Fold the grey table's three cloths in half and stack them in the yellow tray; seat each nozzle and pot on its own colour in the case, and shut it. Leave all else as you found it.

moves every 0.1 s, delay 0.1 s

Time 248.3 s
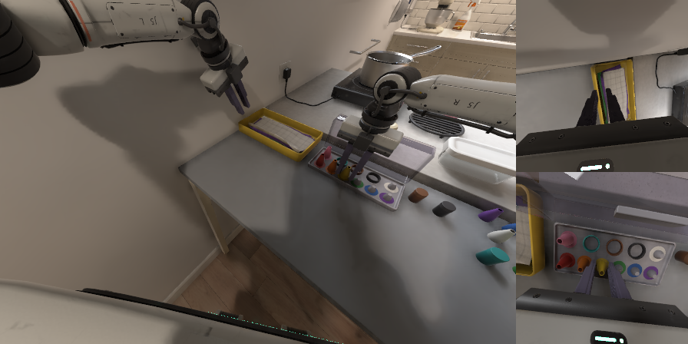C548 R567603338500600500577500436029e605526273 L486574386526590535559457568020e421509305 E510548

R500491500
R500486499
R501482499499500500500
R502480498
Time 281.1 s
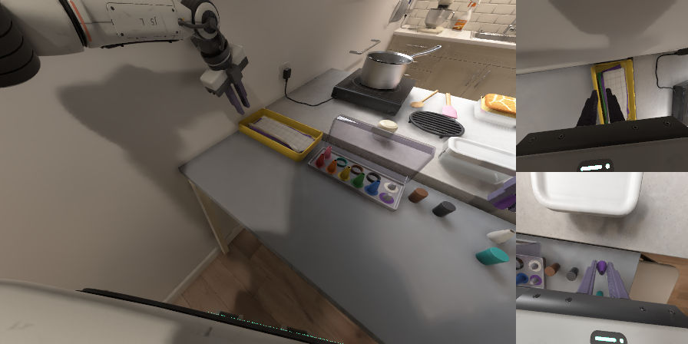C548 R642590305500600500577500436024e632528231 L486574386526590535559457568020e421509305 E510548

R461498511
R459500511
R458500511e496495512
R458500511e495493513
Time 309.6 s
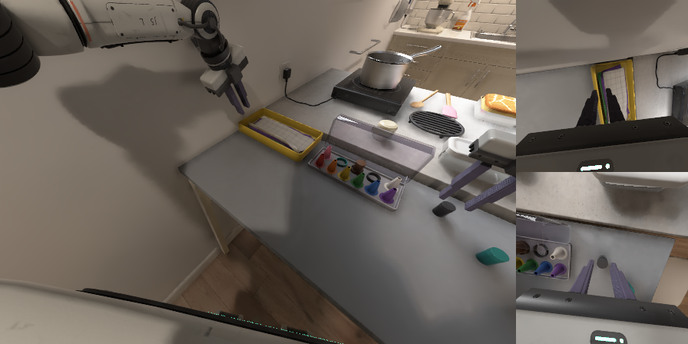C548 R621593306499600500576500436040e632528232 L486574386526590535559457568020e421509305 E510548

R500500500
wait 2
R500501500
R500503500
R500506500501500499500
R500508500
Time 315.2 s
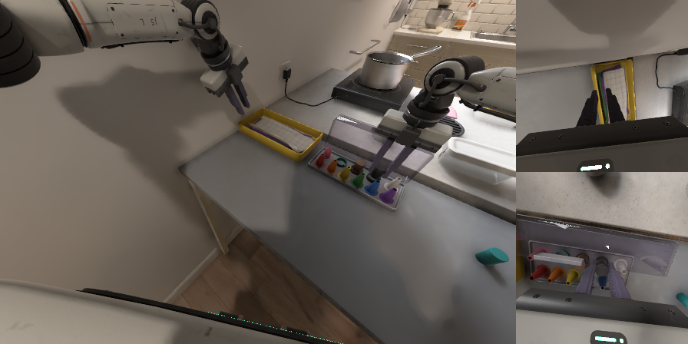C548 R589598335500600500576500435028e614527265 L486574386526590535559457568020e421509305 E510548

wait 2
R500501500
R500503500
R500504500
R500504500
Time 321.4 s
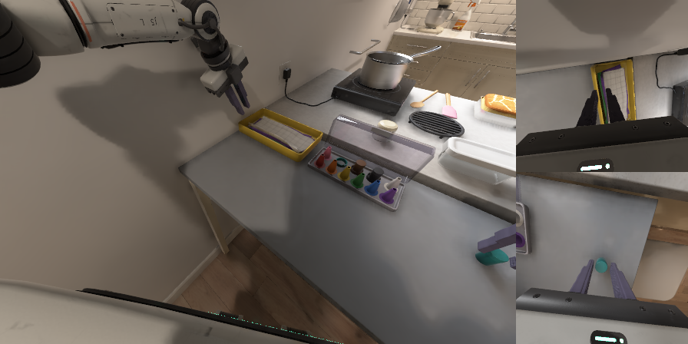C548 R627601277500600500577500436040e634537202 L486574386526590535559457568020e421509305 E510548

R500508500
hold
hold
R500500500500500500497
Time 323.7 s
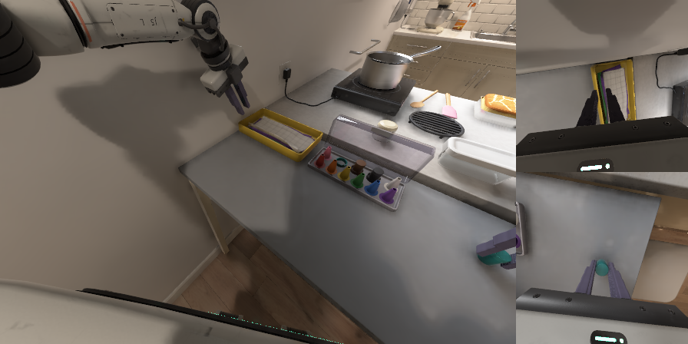C548 R627601277500600500577500436028e634537202 L486574386526590535559457568020e421509305 E510548

R499480502
R497478503
R494479508
R491482513499500499500
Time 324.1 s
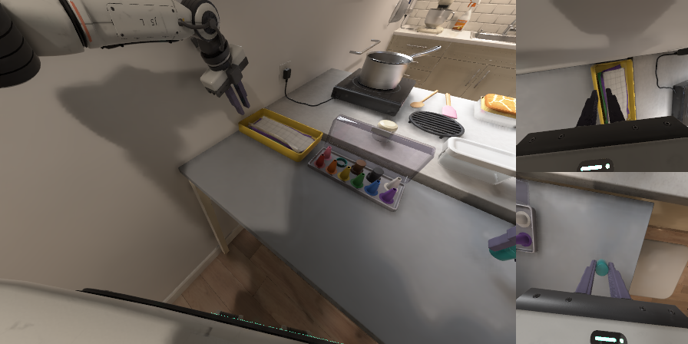C548 R626592278500600500577500436028e634535205 L486574386526590535559457568020e421509305 E510548

R485487520
R480491526500500500500e500489528
R477496531e499488532
R474499534e497487536
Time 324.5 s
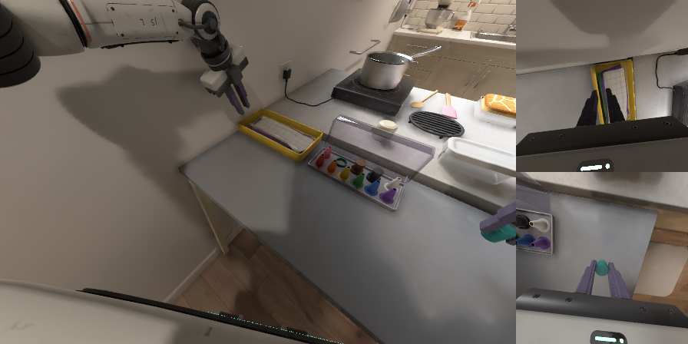C548 R619588288500600500577500436028e634532217 L486575386525590535559457568020e421509305 E510548

R473500535
R473500535
R473501534
R473500535
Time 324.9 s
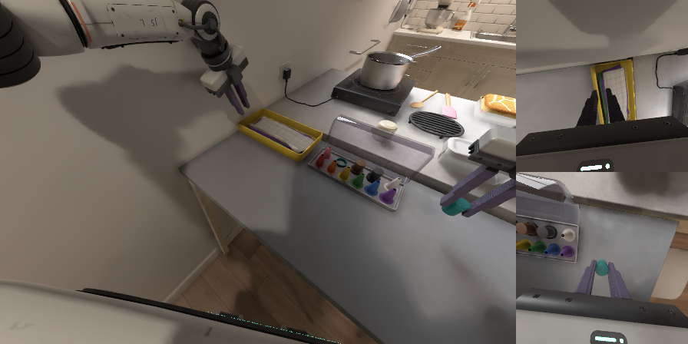C548 R607588303500600499577499436028e631527235 L486574386525590535559457568020e421509305 E510548

R473500535
R473500535
R473500536
R473500536e478493535
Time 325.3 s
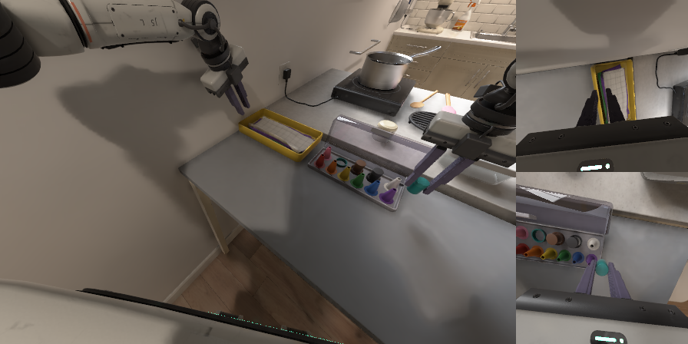C548 R595588318500600499577499436028e623525252 L486574386525590535559457568020e421509305 E510548

R473500535
R473499535
R474500535
R474500535
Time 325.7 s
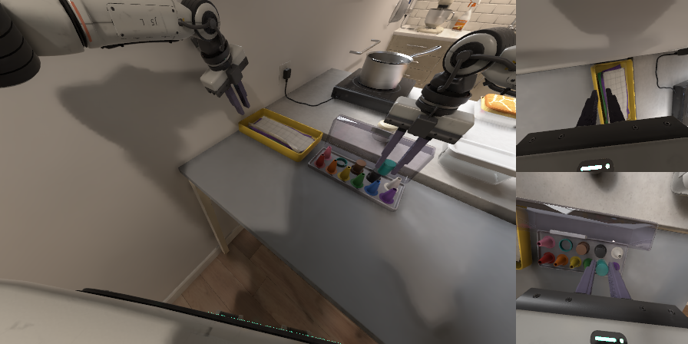C548 R583587333500600499577499436028e611523267 L486574386525590535559457568020e421509305 E510548

R475502533
R476504531
R480508526
R485512521
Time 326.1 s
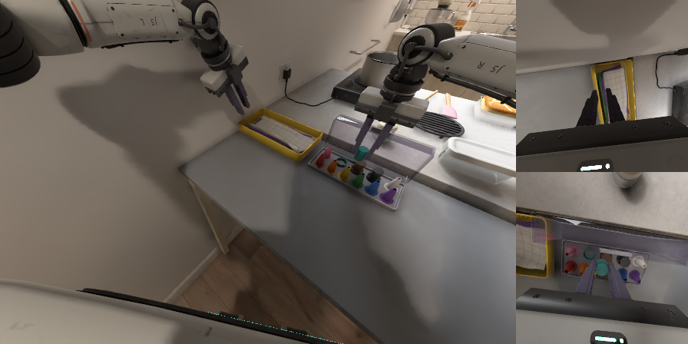C548 R573589347500600499577499436028e597524279 L486574386525590535559457568020e421509305 E510548

R491514514
R495516507
R498515503
R499512501
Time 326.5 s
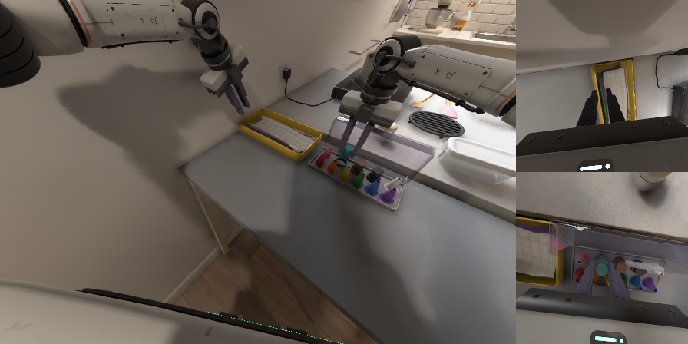C548 R569595352500600499577499436028e593528282 L486574386525590535559457568020e421509305 E510548

R500508500
R500505500
R500503500
R500501500
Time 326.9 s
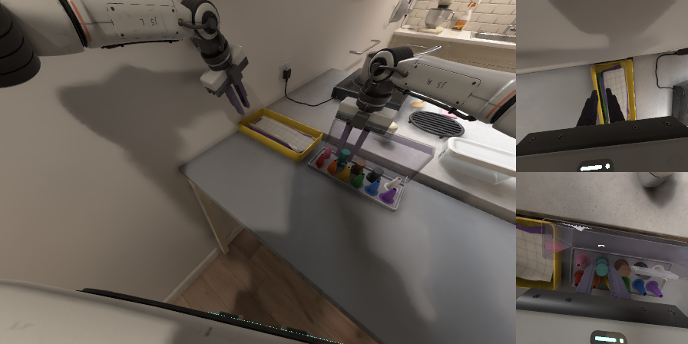C548 R569598353500600500577500436028e593529282 L486574386526590535559457568020e421509305 E510548

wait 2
R500500500
R501501500
R501503500
R500504500
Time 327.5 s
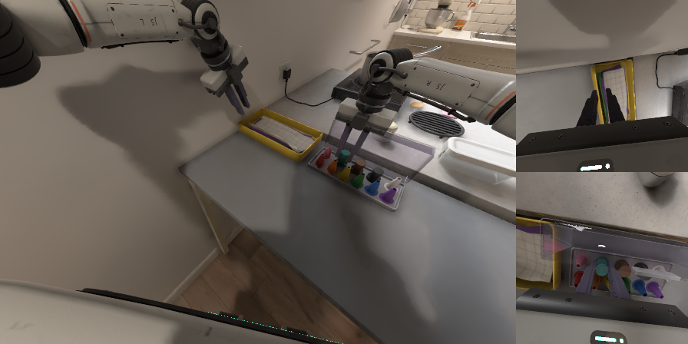C548 R569599353500600500577500436028e593529282 L486574386526590535559457568020e421509305 E510548

R500504500
R500505500
R500505501
R500503501
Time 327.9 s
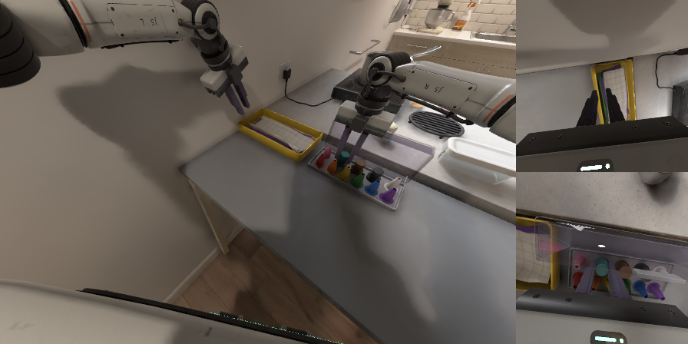C548 R569601352500600499577499436028e593530282 L486574386526590535559457568020e421509305 E510548

R500503500
R500503500
hold
R500502501500500500497
hold
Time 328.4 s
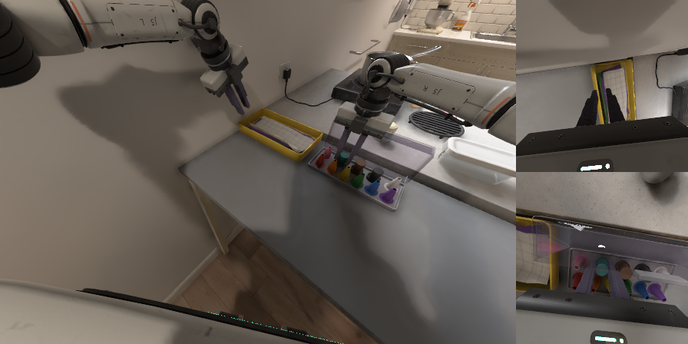C548 R569601353500600500577500436028e593531282 L486574386526590535559457568020e421509305 E510548

hold
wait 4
R500500500
hold
hold
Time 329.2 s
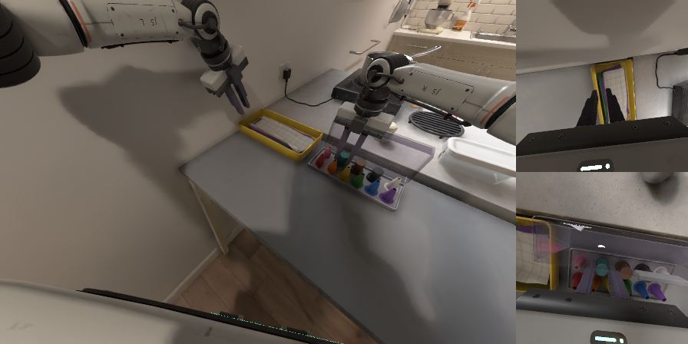C548 R569601352500600500577499436028e593530282 L486574386526590535559457568020e421509305 E510548

hold
R500500500500500500505
hold
hold
hold
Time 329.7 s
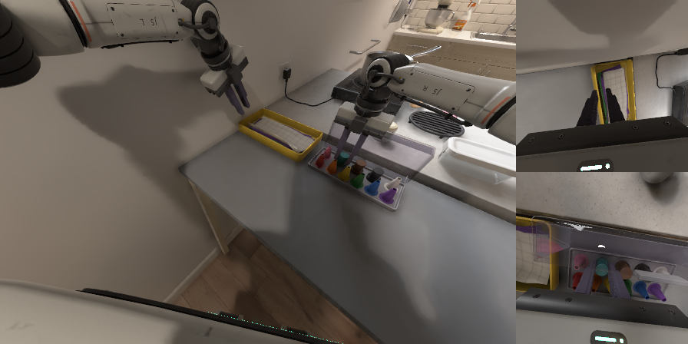C548 R569601352500600500577500436033e593531282 L486574386526590535559457568020e421509305 E510548

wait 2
R500499501
R500496501
R500491500
R500486499
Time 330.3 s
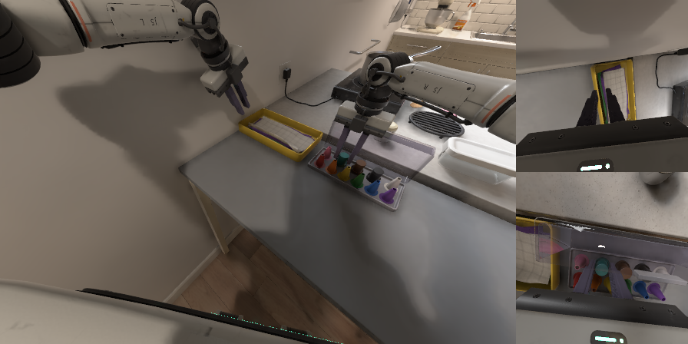C548 R569599353500600500577500436033e593530282 L486574386526590535559457568020e421509305 E510548

R500482498500503501500
R500480497501505501500
R500481495501508500500
R501484493500512500500
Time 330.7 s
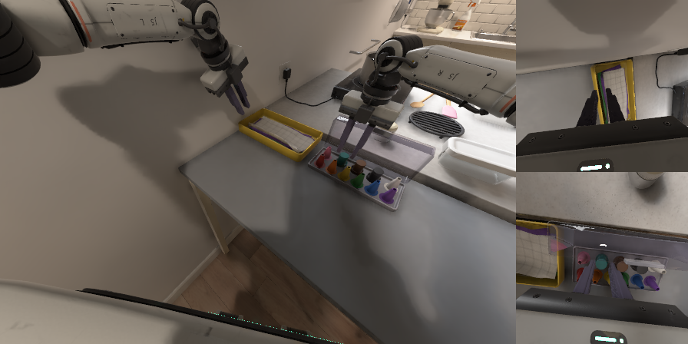C548 R569591351500600501572501430033e595526280 L486574386526590535559457568020e421509305 E510548

R500485493501514500500
R500486492501515500500
R501486491501516500500
R501486492500516500503
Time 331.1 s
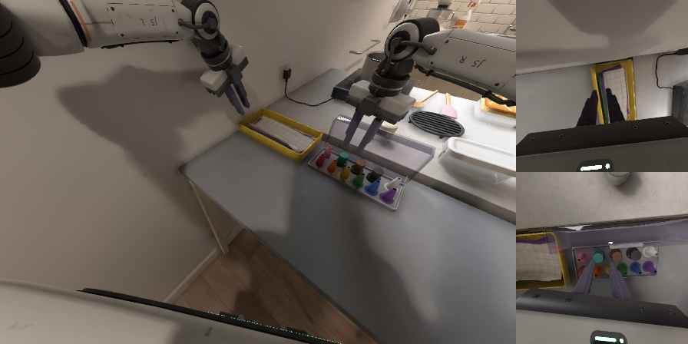C548 R569585348500600502554502416033e599522277 L486574386526590535559457568020e421509305 E510548

R501487494500516500500
R501488496501516501505
R503490496501515501500
R504490497501515500500
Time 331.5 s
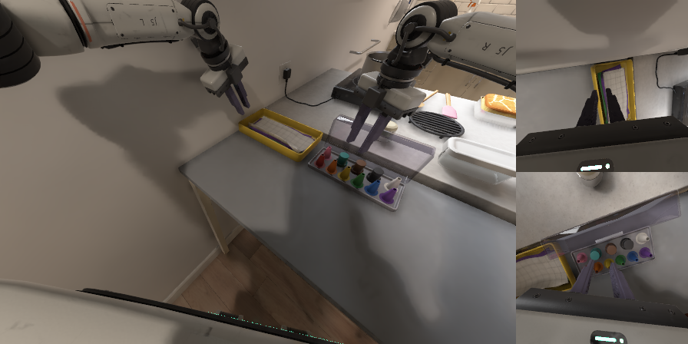C548 R570580346500600504533503406038e601520275 L486574386526590535559457568020e421509305 E510548

R503490498501516500503
R503490498500516500505
R503490498500516500500
R503490498501515500503
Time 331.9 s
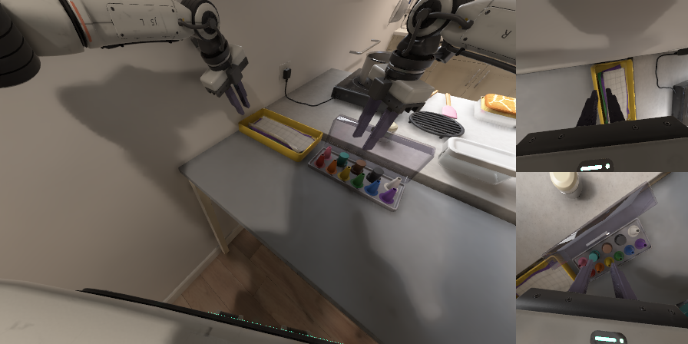C548 R571575345501600504509504400043e602517274 L486574386526590535559457568020e421509305 E510548

R503490498501515500500
R504490498501516500500
R504490498501516500500
R504491499501516500505
